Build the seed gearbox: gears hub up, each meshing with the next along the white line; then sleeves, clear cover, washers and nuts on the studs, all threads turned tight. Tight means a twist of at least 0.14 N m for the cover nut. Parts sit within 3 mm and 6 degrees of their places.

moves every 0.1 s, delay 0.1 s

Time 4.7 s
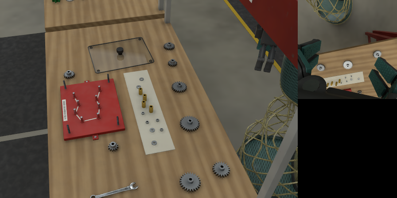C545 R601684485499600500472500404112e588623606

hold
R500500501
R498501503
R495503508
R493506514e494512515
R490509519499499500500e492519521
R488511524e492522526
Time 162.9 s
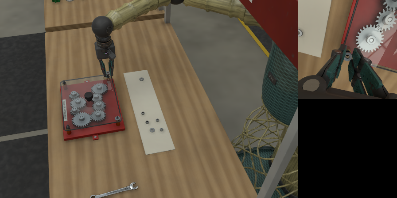C545 R454747546500600500403500477017e535698635

R501504500
R500505500
R500505499
R501505499
R501504499
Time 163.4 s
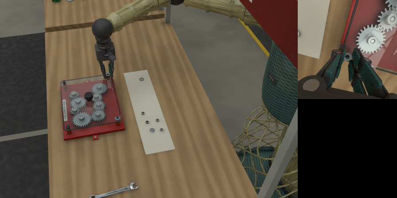C545 R454749546500600500403500477017e535698635

R501505499
R501505499
R501504499
hold
hold
R500500499
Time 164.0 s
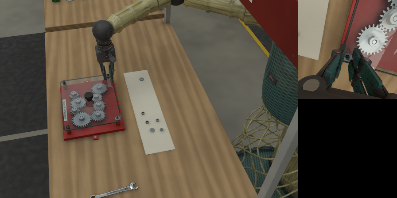C545 R454751546500600500403500477017e535699635

hold
hold
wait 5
R500500499500500500510
R500501499500500500509
hold
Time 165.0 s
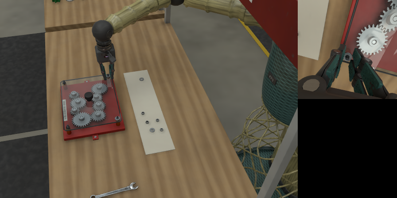C545 R454751546500600500403500477026e535699635

R501502500
hold
hold
R500500499
R500496499
R503489500
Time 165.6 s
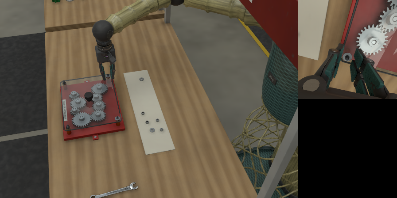C545 R454751546500600500403500477026e535699635

R511479502
R521475505500500500506
R534480507
R544489509e521498528
R548496511e524502530
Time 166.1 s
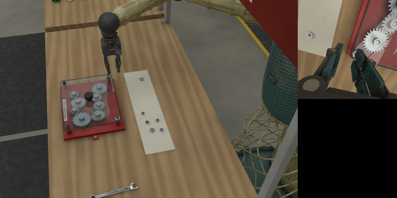C545 R463742548500600500403500477032e539695641

R548502511e524504528
R546511510
R541521509
R530529506
R517532503
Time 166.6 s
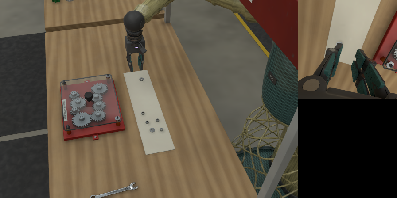C545 R487746554499600500403499477032e552696656

R507524501
R503515500
R501506499
hold
hold
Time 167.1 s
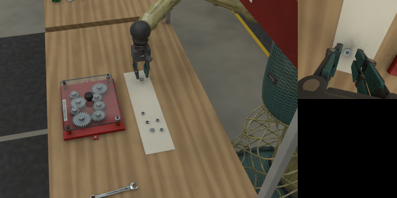C545 R492757555500600500403500477032e554699658

hold
hold
R501500500
hold
R501499500
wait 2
R500500500
R500503500
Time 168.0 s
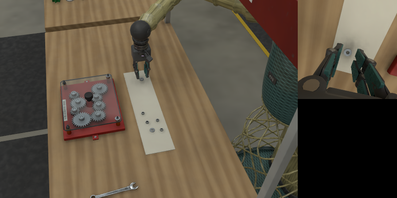C545 R492757555500600500403500476032e554699658

R500507500e501505501
R500511499e501507501
R500514499e501507501
R500512500
R500508500
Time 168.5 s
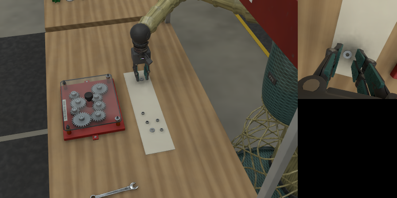C545 R492762555500600500403500477032e555702658

R500504499
hold
hold
R501500499500499500482
hold
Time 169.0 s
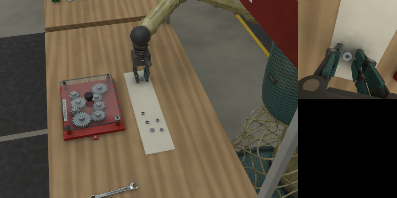C545 R492764555500600500403500477032e555702658

hold
hold
hold
R500500500500500500495
hold
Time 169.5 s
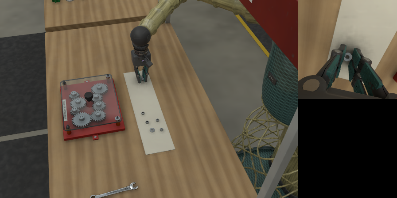C545 R492764555500600500403500476018e555702658

hold
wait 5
R501496500
R500489500
R497476499
R492465497
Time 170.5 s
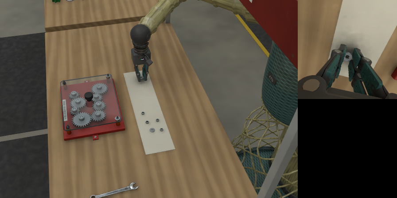C545 R492761555500600500403500476017e555702658

R481463495e489492490
R469468492
R458480490
R452490488
R451497488
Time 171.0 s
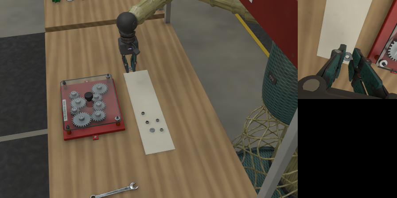C545 R476745552501600500403501476017e547697651

R450500488e477502471
R450500488e477503468
R450500488e477502466
R450500488
R451502488
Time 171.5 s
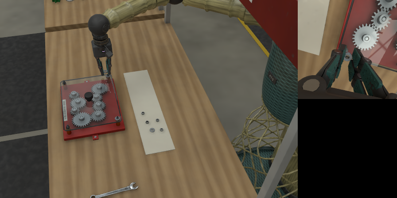C545 R449744545502600500403501476017e534696633

R449499489
R450501489
R450501488e480499453
R450501488500500502500e481499449
R454502489e483497448
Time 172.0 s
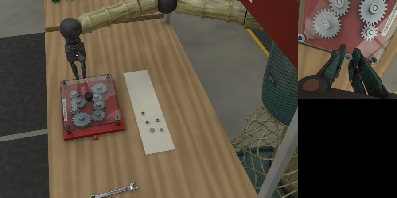C545 R421745539502600500403502476017e522695609

R460502490e488498450
R473504493e492500463
R485506496
R493505500
hold
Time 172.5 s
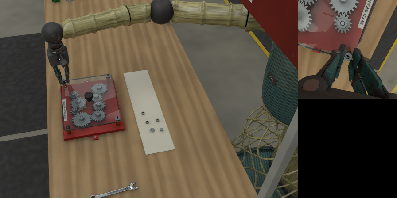C545 R406746535501600500403501476017e515694586

hold
hold
hold
R501501499
R501503499
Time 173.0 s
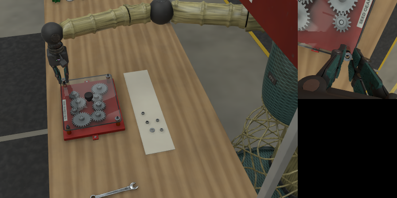C545 R405747536500600500403500476017e515694585

R500504499
R500504499
R500504499
R501504500
R501504500
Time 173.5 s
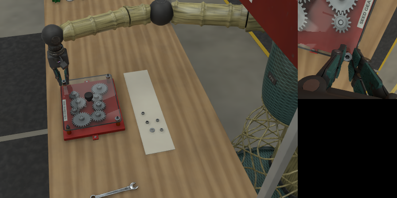C545 R405749535500600500403500476017e515695585

R500505500
R500505500
R501503499
R501503499
hold
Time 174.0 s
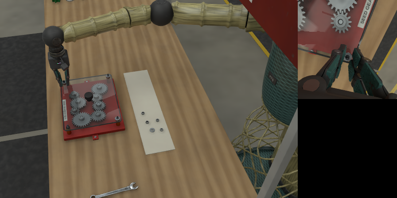C545 R405751535500600500403500476017e515696585

hold
R500500500500500500500
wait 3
R500500499500500500510
R501501499500500500509
R501502499
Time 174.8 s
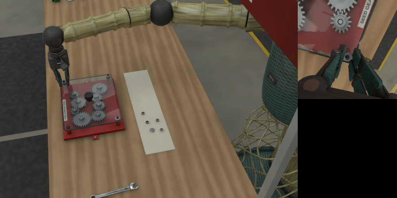C545 R405751535499600500403500476025e515696585

hold
hold
hold
hold
R501498500
R501492500
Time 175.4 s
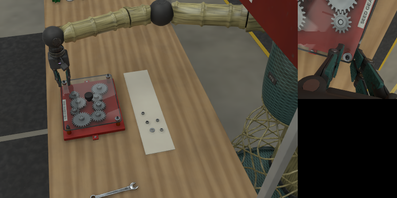C545 R405751535500600500403500476026e515696585

R508482495499504500500
R519473488500509500506
R529477482500513500500
R537487478500516499500
R540496475500518499500
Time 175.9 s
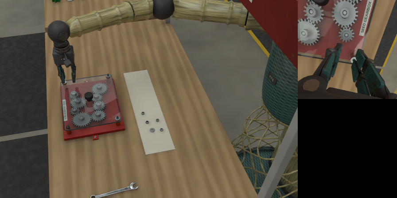C545 R415741530499600500400499491032e517693593

R541499474500519499500
R542499475500519499500e505507516
R542499474499519499500
R542500475499519499500
R542500475500519498500
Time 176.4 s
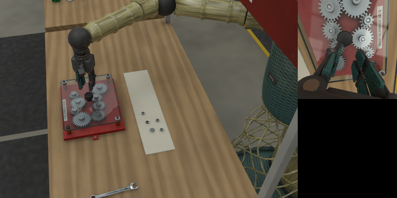C545 R437741516499600500403499526032e520694604

R542500474500519498500
R542500474500519499500
R541500475500519499500e500505500
R541500475500518499500e499506497
R541500474500518499500e499506496
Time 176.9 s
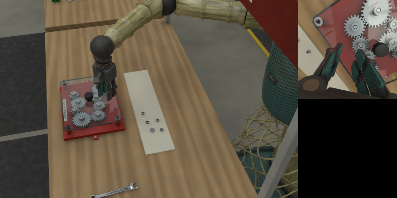C545 R460741503499600500419499558032e521696606

R542499474500519499500
R542500474500519499500
R541501474500519499500
R541501475500519499500
R541501475500519499500e496503487
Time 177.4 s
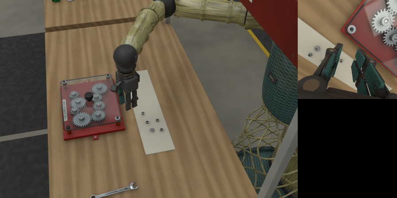C545 R480741490499600500441499581032e520697603

R541505475500518499500e496509485
R540513475500518499500
R533524480500515499500
R523534486500510500500
R512532493499505500500
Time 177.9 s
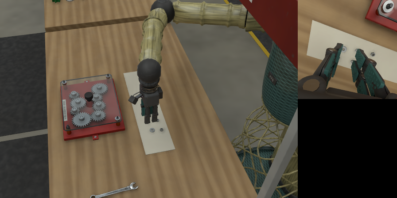C545 R501747477500600500471500596032e518701596

R505522497
R501511499e501509500
R501504500500500500500
R500500500
hold
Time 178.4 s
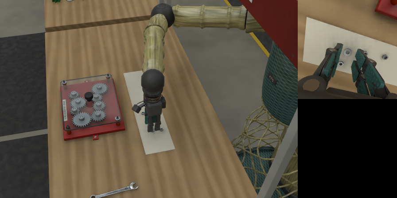C545 R504757475500600500476500597032e518707595

hold
hold
R500503500
R500507500
R500511499
R500513499
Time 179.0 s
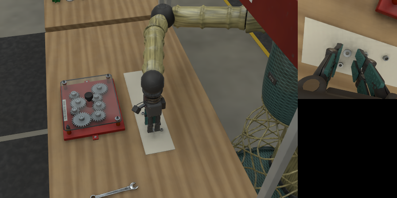C545 R504759475500600500476500597032e518707595

R501512500
R501509500
hold
hold
R500500500500500500482
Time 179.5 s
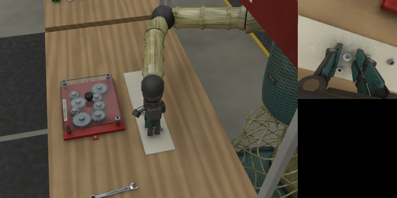C545 R504764475499600500476500597032e518709595

hold
hold
hold
R500500499500500500495
hold
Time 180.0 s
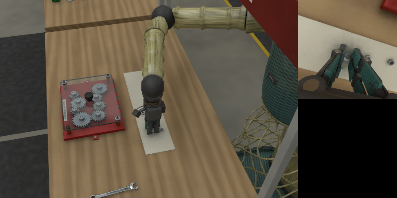C545 R504764475499600500476500597017e518709595

hold
hold
R501495500
R500488500
R496474500e498489497
R490463499e497484495
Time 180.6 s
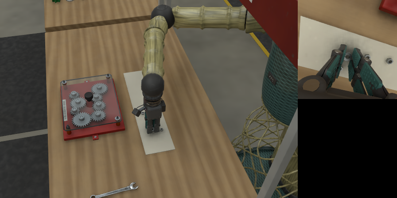C545 R504761475499600500476500597017e518708595

R476462498e497483494
R463469497
R453482496
R448493496
R446499496e496497482
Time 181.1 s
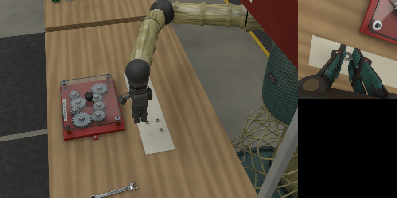C545 R489745474500600500476500597017e516699591

R445500496500500501500e496498479
R446500496e496499476
R446500496
R446501496
R446501496
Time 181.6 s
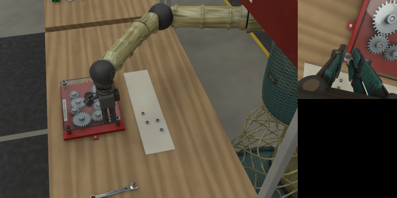C545 R459744472502600500476500597017e514698578

R446501496
R446501496
R450502496
R456504496
R469505497
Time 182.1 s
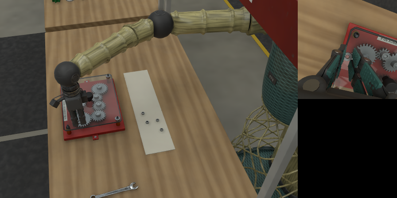C545 R430744470502600500476500597017e514694556

R482505498
R492503500
hold
R499501500
hold
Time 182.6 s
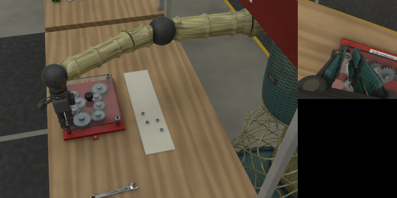C545 R420746470500600500476500597017e515693545

hold
hold
R501501500
R501502499
R501504499
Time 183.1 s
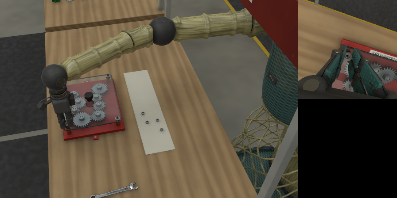C545 R420746470500600500476500597017e515693545

R501504499
R500505500
R500507500
R501508500
R501505500
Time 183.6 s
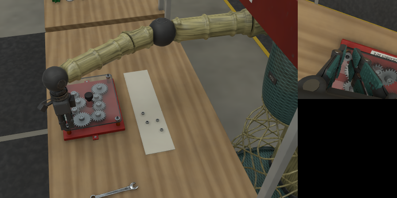C545 R420749469500600500476500597017e515695544

R501503500
R500503499
R500503499
hold
hold
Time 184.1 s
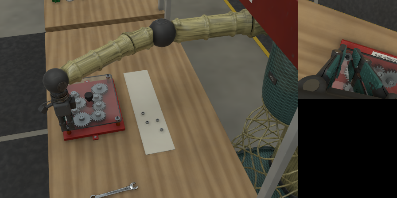C545 R420751469500600500476500597017e515696544

R500500500
hold
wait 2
R500501500500500500510
R500502500500500500509
R500502500
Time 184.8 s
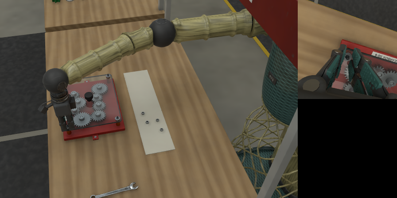C545 R420751469500600500476500597021e515696545

hold
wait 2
R500500500
R500495500
R504488502499498500500
R514483505499493500500
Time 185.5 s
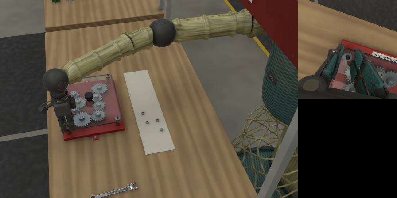C545 R420750469500600500476500597026e515695545

R523484510500488500497
R529490512500484500497
R532495512500482499500
R533498512500482499500
R533499513500482499500
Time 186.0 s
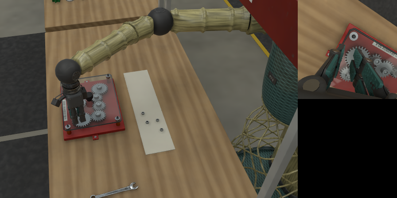C545 R433744474499600500454499589023e513693564

R533500513500482499500
R533500513500482498500e504507532
R533500512500481498500
R533500512500481499500
R533499512500482499500
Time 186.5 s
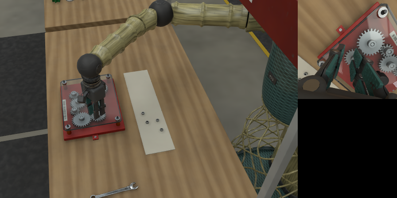C545 R450744481499600500427499568023e515695583

R533499513500482499500
R533499513500482499500
R533500512500482499500
R533500512500482499500e507504524
R533500513500481499500e507504523
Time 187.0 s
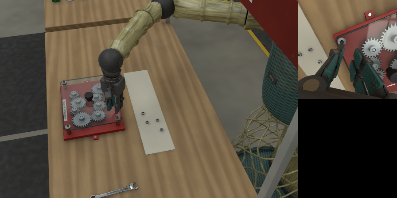C545 R466744488499600500409499542023e518694598

R533500513500481499500e507504521
R533502512500482499500
R533507512500482499500
R531515511500483499500
R526524509500486499500
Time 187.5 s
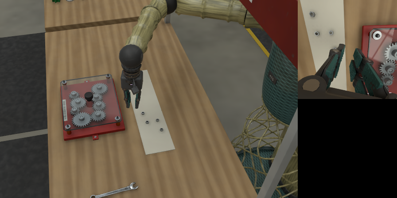C545 R486745496499600500400499505023e522696611

R519528507500490499500
R509522503500495499500e503512505
R503514501500498499500e501511500
Re500504499
hold
